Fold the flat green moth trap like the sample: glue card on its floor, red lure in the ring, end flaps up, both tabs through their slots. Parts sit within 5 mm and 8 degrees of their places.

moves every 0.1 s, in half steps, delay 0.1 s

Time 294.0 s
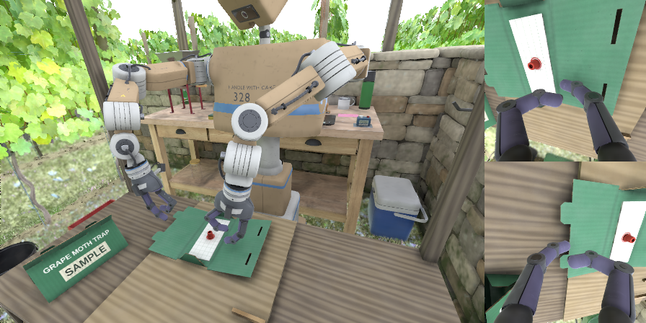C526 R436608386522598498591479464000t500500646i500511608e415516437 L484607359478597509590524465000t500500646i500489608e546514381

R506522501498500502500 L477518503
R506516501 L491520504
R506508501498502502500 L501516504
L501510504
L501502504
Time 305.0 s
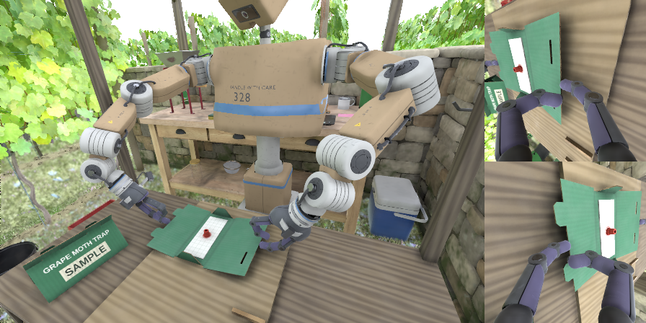C526 R436612387561579498569446451000t500501646i500511608e416529437 L508610357450582529577557472000t500500646i500489608e582522369

R508480502t500499500 L495482505
R510476502 L494478507
R514472501 L492472508
R515468499t500502499 L488464510
R519464498 L483458511
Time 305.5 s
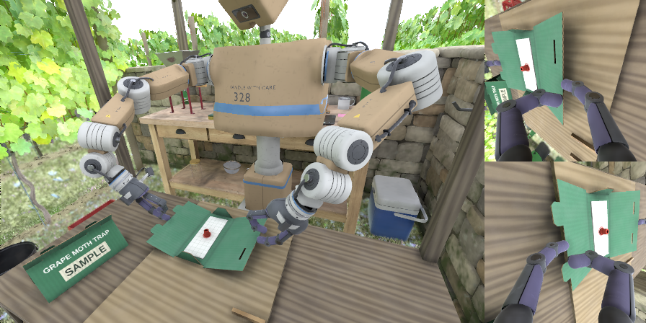C526 R438607386561580498569446451000t500497647i500511608e415526438 L506605358450582529577557472000t500501646i500489608e582520369

R521466498t500504498 L479458514t500498500
R525466497 L474460515
R526470495t500504498 L472462516t500497499
R521480498t500504498 L480476514
R512492501
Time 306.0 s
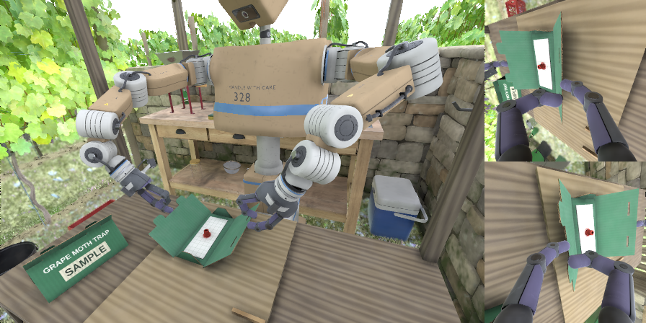C526 R442600385561580498569446451000t500500646i500511608e413521438 L500596360450582529577557472000t500500646i500489608e580515369

hold
Rt500502500 L499498504
hold
R512492501 L494494507
R526482493t500500501 L490488510498500502500t500500501e491494502
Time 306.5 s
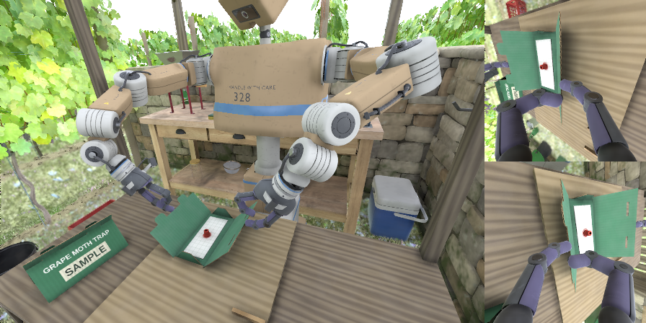C526 R443599384561579498569446451000t500502645i500511608e414521438 L500595360450582529577557472000t500499646i500489608e580514369

R535476489 L490488510t500501501e490490500
R539478488t500499501 L494492507498500502500
R542482487498500500500t500498501 L497496505498500502500
R542486487496500501500 L499498506498500502500
R539490490494500501500t500497501 L499498504498500502500t500501500
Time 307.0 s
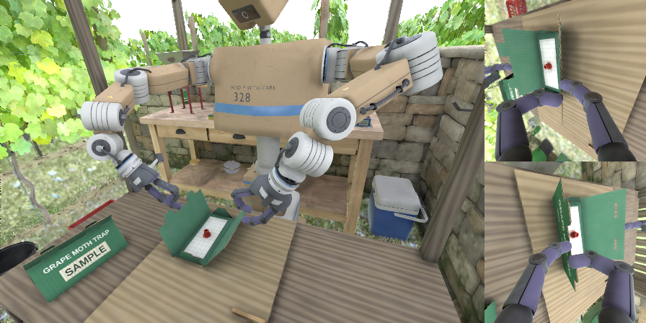C526 R451595381561579498569446452000t500502646i500511608e415519437 L498593361449582527577557471000t500499646i500489608e580512369

R535494491494500499500 L499498504498500502500
R535500491495502497500 L497498505496500501500
R537504490495504495500t500498501 L497496505
R533506491495506495500 L497494505498500502500
R528506492497508493500 L494492507498500502500
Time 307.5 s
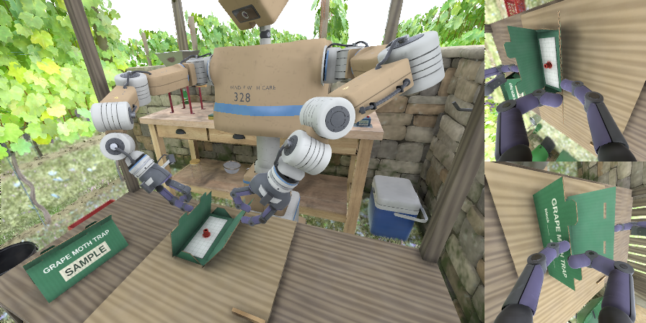C526 R460595377562578493567442453000t500499647i500511608e416521437 L497593362449582525576557469000t500501646i500489608e580512369

R524508495502512492500 L492492508498500502500
R522508495506514493500t500501500 L488490510498500502500
R517506498508516492500 L483486511498500502500
R513504499510518492500 L477482513496500501500
R508504502510520492500t500501499 L469482518t500499500
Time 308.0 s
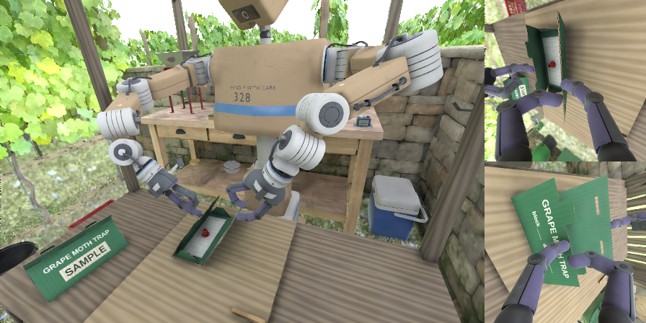C526 R465597375566574489557440444000t500499647i500511608e416526437 L494591363448582523575557468000t500501646i500489608e579511369

R508502502512520492500t500501499 L465484519
R505502503512518490500t500501499 L463490518502500502500
R505500503514518491500 L463498518t500499500
R503500503514518493500 L467504519501500504500
R503500503512516492500 L472506516
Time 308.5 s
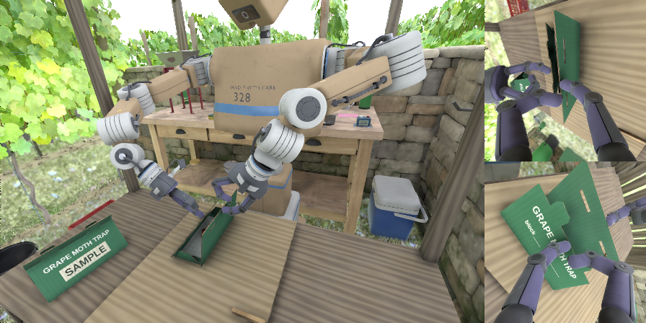C526 R466598375569571486542445428000t500500646i500511608e415530438 L485589367447581523575558468000t500500646i500489608e573511370

R503500503510514494500 L479506514
R503498505511512496500 L481504512
R501498504509508498500 L483504511t500501500
R502498502504504499500 L488504510
R503498503502502498500 L492502507
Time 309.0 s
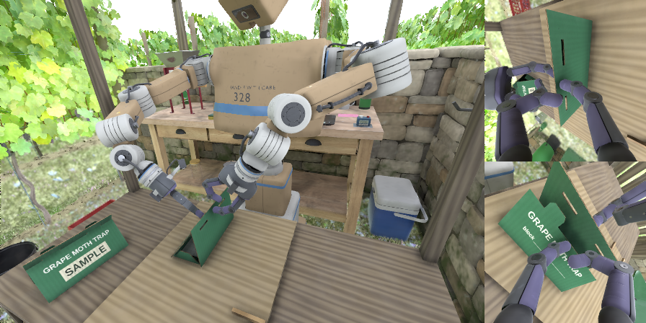C526 R466598374570570485533450420000t500501646i500511608e415532439 L479591370446581523574559468000t500499646i500489608e568513371

Rt500499501 L499500504
Lt500501501
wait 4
R503498505
hold
Rt500499501
hold
Rt500498501
Lt500500499
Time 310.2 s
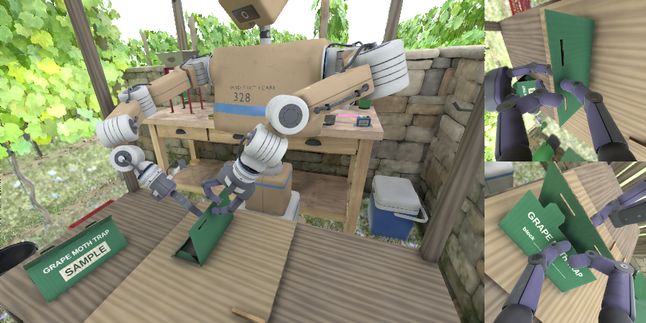C526 R466598374570569485532450419000t500500646i500511608e415532439 L478591370446581523574559468000t500500647i500489608e567514371

R501498506 L497498503
R499496506t500499500 L495498505
R496496507 L494498507t500499500
R497496505 L497498505
R497498505 L497500505
R499498506 L497500503t500499500
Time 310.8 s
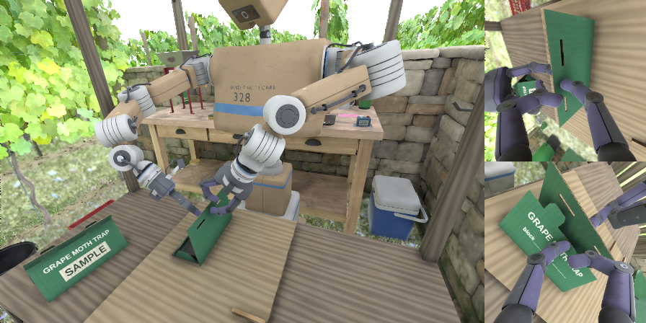C526 R465598375570569485532450419000t500499646i500511608e415532439 L477591370446581523574559468000t500500646i500489608e566514372

hold
Rt500501500 L500496502
hold
hold
R499496504 L499498504
R497494505 L494500507
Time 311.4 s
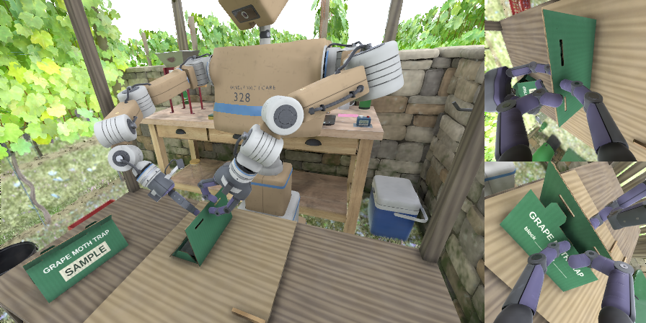C526 R465598375570569485532450419000t500500646i500511608e414532440 L476592371446581523574559468000t500500646i500489608e565514372

R497496505 L490500508
L490500508
L492500507
R503498505t500500499 L495500505
L495500505
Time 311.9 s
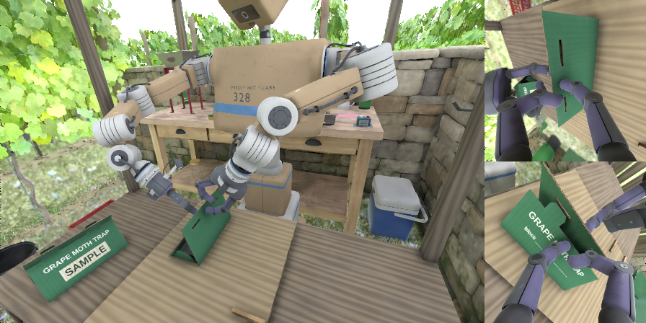C526 R464598376570569485532450419000t500500646i500511608e414532440 L474592372446581523574559468000t500500646i500489608e563515373

R501498504t500499500 L494500507
hold
L499498504
hold
hold
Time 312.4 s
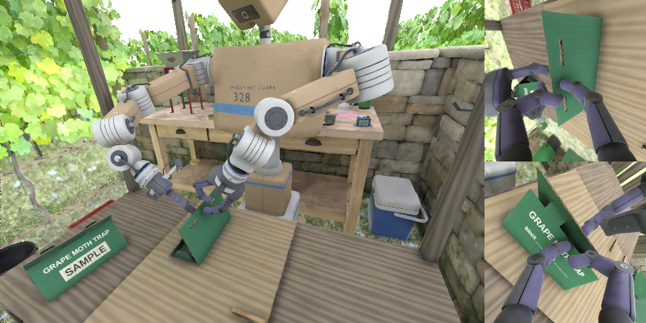C526 R463598376570569485532450419000t500500645i500511608e414532440 L472593372446581523574559468000t500500646i500489608e561516373

R501496504504498499500t500499501 L497500505
R499496506506498499500 L490502506t500500499
R497494505504498499500 L488502508
R499496506t500499501 L490502508
R499496506 L492502508t500499500
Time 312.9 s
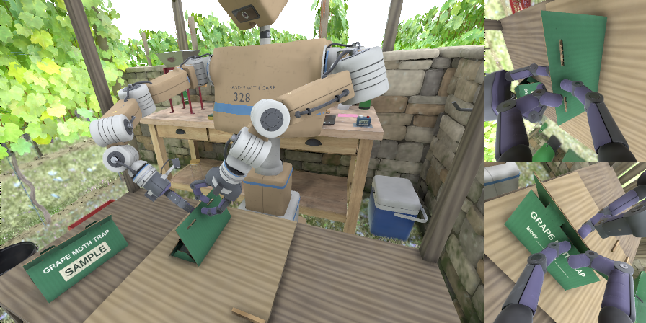C526 R462598376571569488533452418000t500500646i500511608e416531438 L470593373446581523574559468000t500501646i500489608e560516374

R499496506 L492502507
Rt500498501 L492502507
L492504507
L492504508
R507500504 L490504508
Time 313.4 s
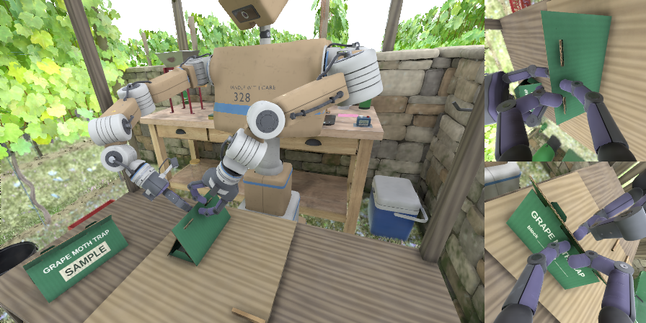C526 R461598376571569488533452418000t500500646i500511608e415530438 L469594374446581523574559468000t500499645i500489608e557517375

L492504508t500500501
L492504508
hold
L494502507t500500502
R508500502t500498502 L497500505
R505498503502500498500 L501498504t500501502
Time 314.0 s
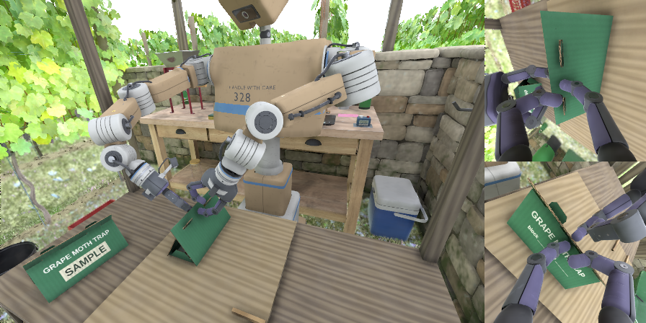C526 R461598377571569488533452418000t500500646i500511608e415530438 L468595374446581523574559468000t500499645i500489608e557517375

L503498503
R503498505502498498500 L506498501
R503498505502498498500 L508496500t500502501
R503498505t500499501 L510496500
R503496505 Lt500501500
